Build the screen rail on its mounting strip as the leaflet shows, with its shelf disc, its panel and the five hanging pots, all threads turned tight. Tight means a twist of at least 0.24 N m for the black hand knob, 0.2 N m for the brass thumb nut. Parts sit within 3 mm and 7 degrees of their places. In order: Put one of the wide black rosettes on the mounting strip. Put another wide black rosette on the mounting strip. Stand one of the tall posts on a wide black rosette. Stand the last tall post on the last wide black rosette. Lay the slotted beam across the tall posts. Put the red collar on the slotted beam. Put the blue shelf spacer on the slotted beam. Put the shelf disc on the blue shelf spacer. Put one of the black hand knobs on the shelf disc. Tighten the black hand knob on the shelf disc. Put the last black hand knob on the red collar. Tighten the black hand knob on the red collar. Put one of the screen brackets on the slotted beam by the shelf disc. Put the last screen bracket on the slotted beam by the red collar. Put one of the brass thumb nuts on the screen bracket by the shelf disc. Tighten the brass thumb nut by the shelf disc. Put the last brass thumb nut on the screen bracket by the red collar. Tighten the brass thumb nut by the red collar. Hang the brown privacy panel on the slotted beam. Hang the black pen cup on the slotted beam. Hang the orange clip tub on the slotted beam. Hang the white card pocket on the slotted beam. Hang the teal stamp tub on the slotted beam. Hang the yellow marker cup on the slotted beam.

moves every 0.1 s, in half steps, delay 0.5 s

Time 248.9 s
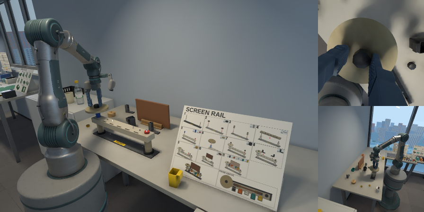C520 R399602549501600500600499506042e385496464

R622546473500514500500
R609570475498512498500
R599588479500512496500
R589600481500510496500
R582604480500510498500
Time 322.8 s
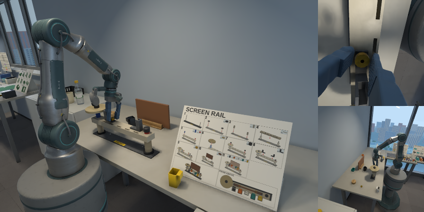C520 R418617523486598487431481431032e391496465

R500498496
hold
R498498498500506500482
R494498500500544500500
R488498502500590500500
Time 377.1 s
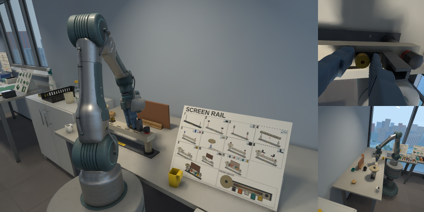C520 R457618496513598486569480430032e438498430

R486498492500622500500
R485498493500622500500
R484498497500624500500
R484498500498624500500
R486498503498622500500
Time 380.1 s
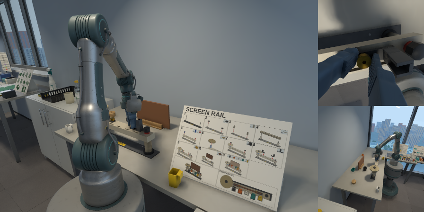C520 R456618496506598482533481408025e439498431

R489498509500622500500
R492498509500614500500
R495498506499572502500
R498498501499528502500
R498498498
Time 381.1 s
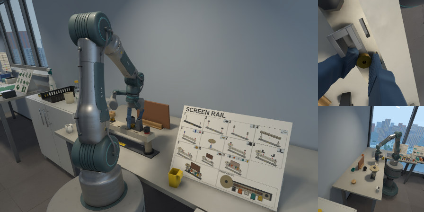C520 R451618499481598497403481483025e441497427

R508498479497376501500
R509498482497376503500
R513498484498378501500
R520498495500378500500
R520498499500378500500
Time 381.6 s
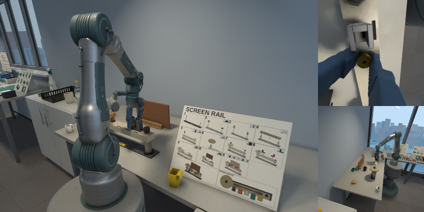C520 R451618497485598490419482444025e441498429

R518498504500380500500
R517498508500380500500
R513498510500380500500
R506498512500394500481
R497496503502476499500
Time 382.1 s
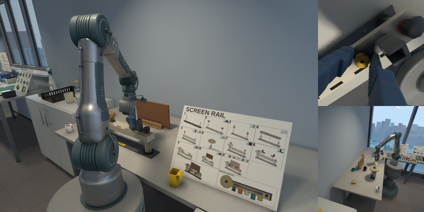C520 R455618495502598481512481403033e440498432

R491496493502564499500
R490496487500612500500
R487496488500622500500
R484496491498622499500
R485496493498622499500
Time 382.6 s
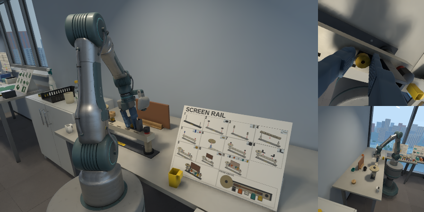C520 R458618498517598491588481457027e438497428

R484498497498622500500
R484498500498622500500
R486498503498620500500
R487498506498620501500
R489498509500620500500
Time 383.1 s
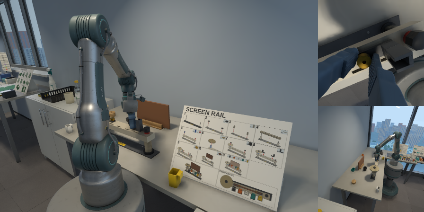C520 R455618496502598481513481403025e439498432

R492498509500606500510
R495498497499526502507
R498498485497438501500
R504498480499388502500
R512502486499376502500
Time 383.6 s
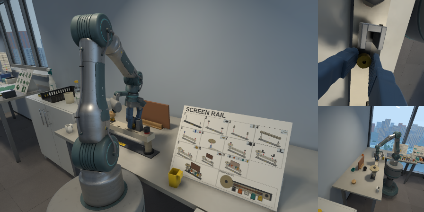C520 R451618497484598489420481443025e441498431

R516498487499376502500
R515496490500378500500
R517498494500380500500
R518498498500380500500
R518498502500380500500
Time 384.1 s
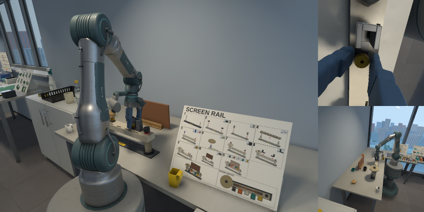C520 R451618496487598486433481428032e441498430

R517498506500378500500
R512496512501378498500
R506498512501394498482
R500498503502472499500
R494498494500556500500
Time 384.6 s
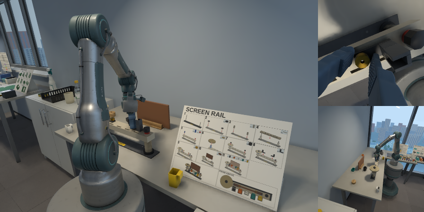C520 R456618495508598482543480412032e439498431

R491498489500600500500
R490498490500610500500
R489496491501612498500
R488496493501612498500
R487498496498612499500
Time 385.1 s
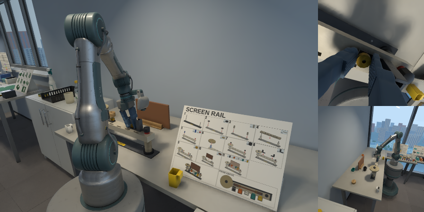C520 R457618497517598489583480448025e438497428

R486498498498612500500
R488498501498612500500
R488498501498612501500
R489498505498612501500
R490498507498606501500
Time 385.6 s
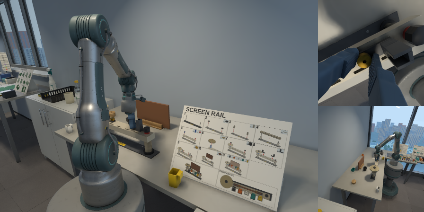C520 R454618496501598481506481402025e439498432

R493498505499570501500
R497500501499530502500
hold
hold
R498500499500532500500
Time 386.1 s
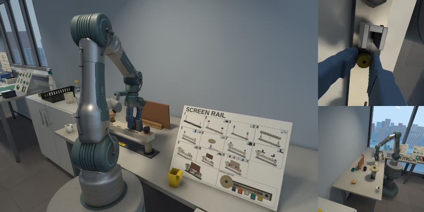C520 R452618497485598489422481440025e441498431

R497500503500556500500
R497500501499546502500
R498500500500520502500
hold
hold
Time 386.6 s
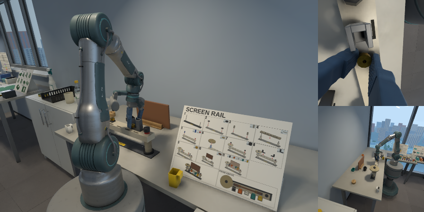C520 R451618498483598492411481458025e442498429

R498500498500502502510
R498500498500502502509
hold
hold
R500502498500500500500
hold
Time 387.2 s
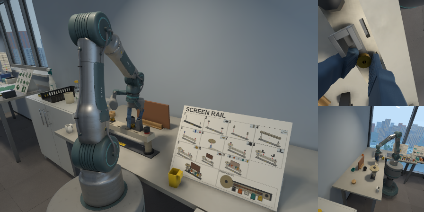C520 R451618499481598497404481482025e441497427

hold
R498500498
R498494498
R496476497
R498454500
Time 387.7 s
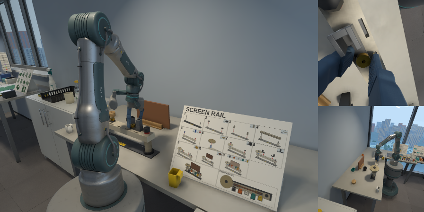C520 R451618498481598497403481482033e441497427

R502434512502496500500
R511426532502490498490
R526438565505480495500
R540458595505470493500
R548474615506464491500
R551480623507462490500
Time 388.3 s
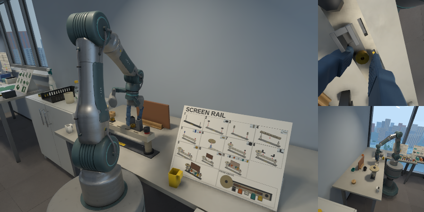C520 R450614499481598497403481482034e440497425

R552482624508462490500
R551482624507462490500
R553482625507462488500
R550484622508462488500
R546490609507466490500
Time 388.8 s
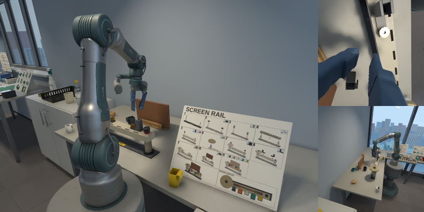C520 R459600521487599497409487460024e444501440

R539500592505472491500
R526508559503482494500
R513512529502490496500
R507506508
hold
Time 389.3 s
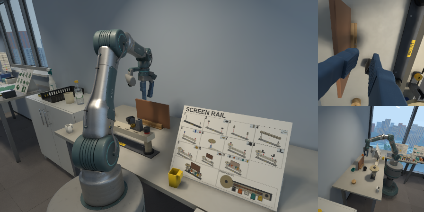C520 R471596550496600499425496434024e449512460

hold
hold
R499508496
R499520496
R502538496
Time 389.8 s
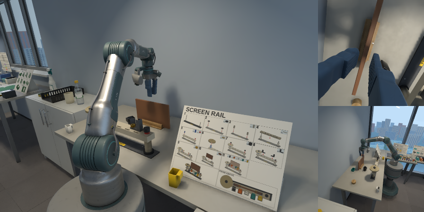C520 R477598564500600500436500423024e452521472

R503550497
R502556496
R500552497
R502538499
R503526500
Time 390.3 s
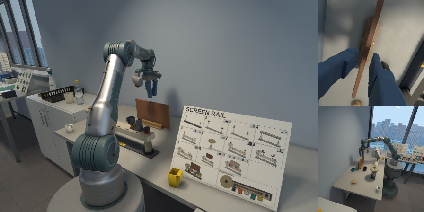C520 R477601564500600500436500423024e453521472

R503512500
R503506500
hold
hold
R499496498501500502476
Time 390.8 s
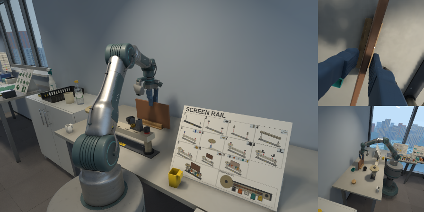C520 R478614564500600500436500423024e453524475

hold
hold
hold
hold
hold
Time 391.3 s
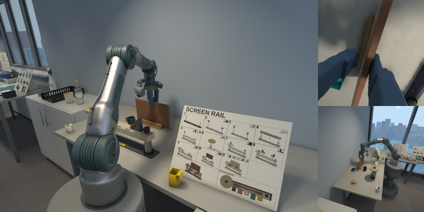C520 R478616565500600500436500423024e454525476

R499488496
R499478496
R500460497
R500448497
R498438494
R494432490
R480422473
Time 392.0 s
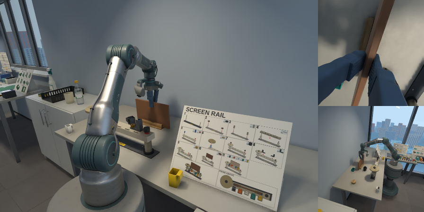C520 R478616565500600501436500423011e454525475

R466414450
R449410428
R438412414
R431416406
R430418402
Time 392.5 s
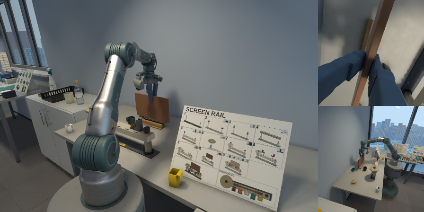C520 R478603564500600500436500423011e453522473

R430420402
R429424400
R427438397
R426456397500498500500
R434484406
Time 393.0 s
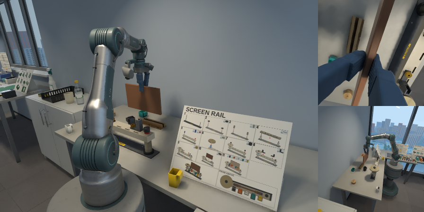C520 R465582547500600501436501423011e445507453

R446508423
R465522451
R484520477
R496510493
hold
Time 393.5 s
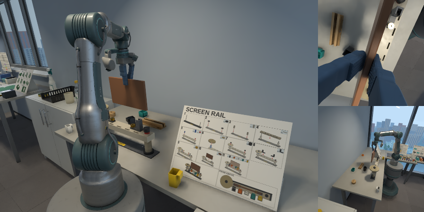C520 R447566521500600501436501423011e437497426

hold
hold
R499496496497500497500
R499498496495500494500
R497502497
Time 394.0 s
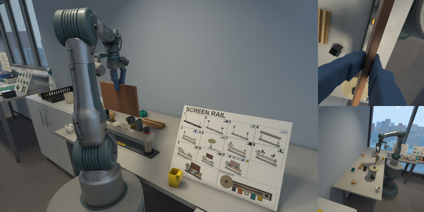C520 R439570510500600501436501423011e435495415

R499506496
R501508494
R500506497
R496502501
R493498504
R491496505
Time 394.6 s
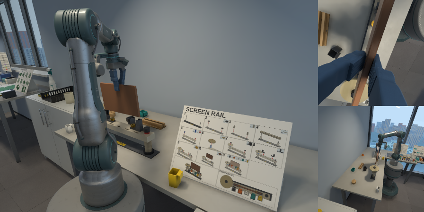C520 R439571510503600498437501423011e435495417

R491496505
R496500501501500502500
R497506497504498505500
R501510494505498506500
R502510493505500506500
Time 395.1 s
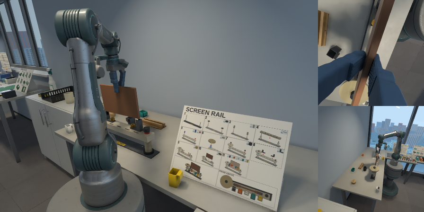C520 R438573511503600498436500423011e435495417

R503506495
R502500496
hold
hold
R499500496
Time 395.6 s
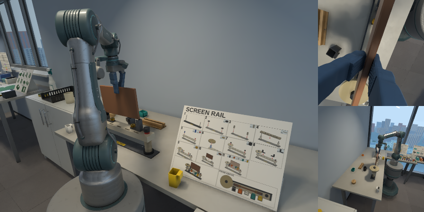C520 R438575511502600499437500423011e435495417

R499506496
R501512494
R503516495
R502514496
R499510496500500500510
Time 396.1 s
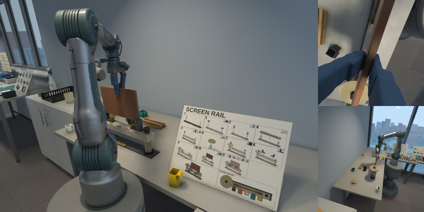C520 R438576511500600500437500423011e435495417

R498496494500500500509
R498486494500500500500
R499468496
R497454497
R500444503498496501500
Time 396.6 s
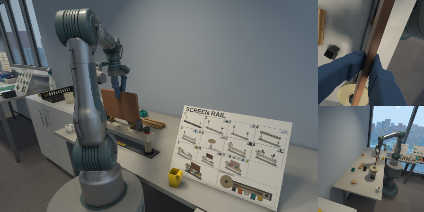C520 R439580511500600500437500423011e435495417

R504442515498488504535
R514452543496470508500
R521470567494454515500
R526510589495442521500
R529548594496438523500
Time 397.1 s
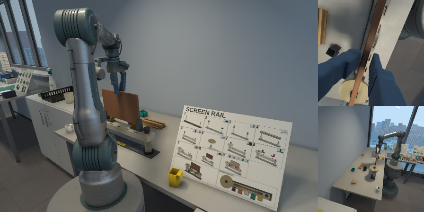C520 R438573510500600500437500422020e435495416

R527584589499440522500
R524602580500446521500
R523612575502450522500
R522612574504452522500
R523614576506452524500
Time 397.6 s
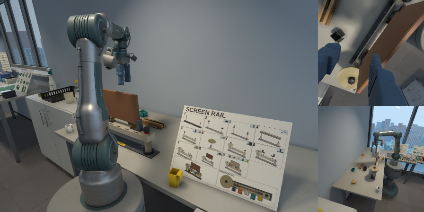C520 R443568526489599494468491406055e438498432

R522612574508452523500
R521610567508458522500
R516600556507464519500
R510574536506476513500
R505546518506488507500
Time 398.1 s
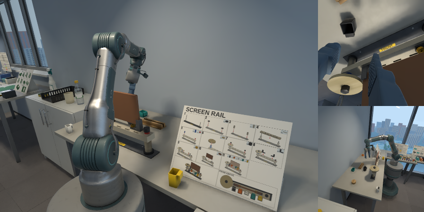C520 R449595547474595485517489402055e446512462

R503518504
hold
hold
hold
R496508495
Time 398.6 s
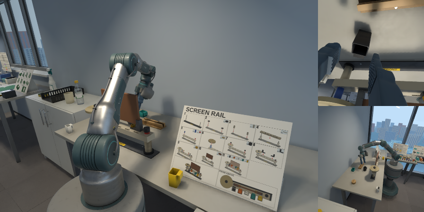C520 R453619561464591479548499412055e454534484

R490518492
R484534491
R482546488
R480550487
R480546487
R484534491
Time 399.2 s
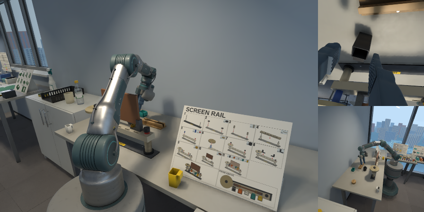C520 R453621561464591481548500412055e455535485

R487524495
R491510500
R494504499
hold
hold
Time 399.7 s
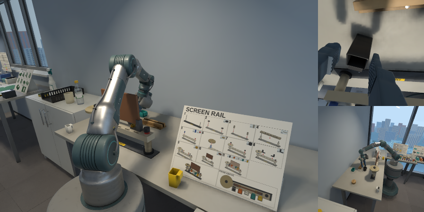C520 R449633559464591481548500412055e453536486

R501496498500498500484
hold
hold
hold
hold
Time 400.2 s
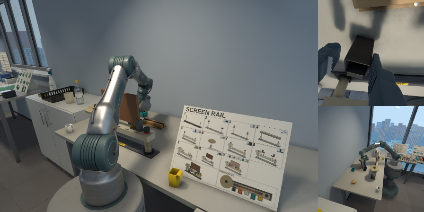C520 R447637559464591480548500412055e452537487

hold
hold
hold
R499488497501502498500
R499476497499506497500
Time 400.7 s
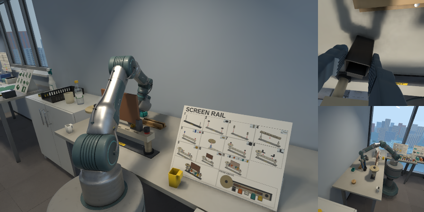C520 R447637559464591480549500413043e452537487

R499448502498518492500
R498424508495536484500
R495396515492560474500
R494382517492578469500
R489376514494588470500
R484376507497592472500
R474376499501594476500
R468376489504592478500
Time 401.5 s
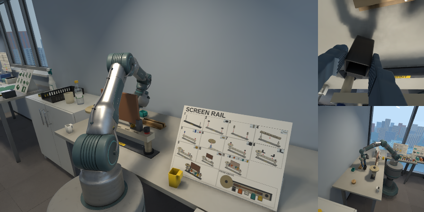C520 R447625561469594484531494405043e449530482

R458378476507592481500
R449380465509590484500
R442384453513586488500
R438388447516584489500
R432396438517580494500
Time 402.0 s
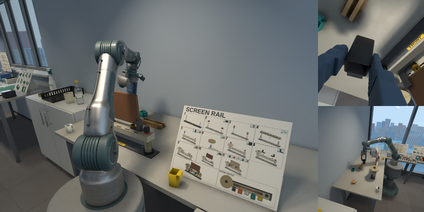C520 R443597564485599498460492409043e442518471

R427406435519576497500
R423426428519574498500
R420448425522572498500
R418476422524568500500
R422500423525564502500
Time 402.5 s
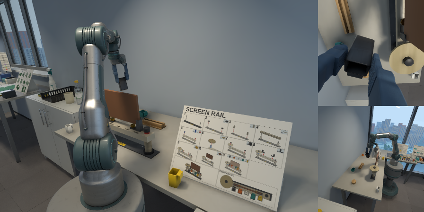C520 R430567555503599513407508465043e433505451

R434538435520552505500
R452572451515538505500
R471606470508522502500
R484624482506514501500
R491636487504508502500
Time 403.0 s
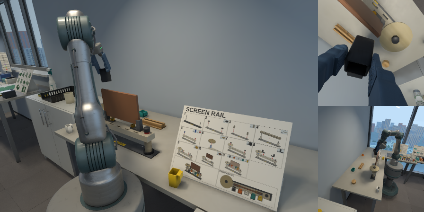C520 R408551535520594527407509536043e427497427

R492636489504506502500
R492636489501504502500
R492634489501504502500
R493624490503504500500
R495606491503504500500
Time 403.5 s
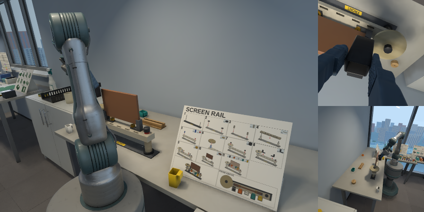C520 R398571526525592531419503559043e426497423

R498572494
R499538496
R500512497
hold
hold
